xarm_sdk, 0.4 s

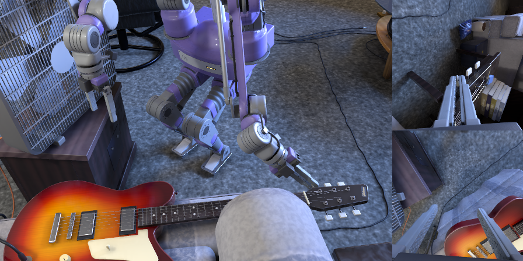R 537 70 200, 0 0 -100, 0 100 0, 80. L 279 646 32, -32 69 -65, -47 47 74, 6. Camera 962 801 828, -56 -49 -67, -63 78 -4
right.set_servo_cartesian([536.6, 69.5, 200.1, 180.0, 0.0, -180.0])
right.set_gripper_position(850)
left.set_servo_cartesian([279.0, 646.3, 31.9, 131.0, 10.1, -146.5])
left.set_gripper_position(62)

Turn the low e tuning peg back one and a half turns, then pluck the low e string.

right.set_servo_cartesian([536.4, 69.7, 200.3, 180.0, 0.0, -180.0])
left.set_servo_cartesian([275.6, 648.1, 31.3, 160.2, 14.0, -140.1])
left.set_gripper_position(53)
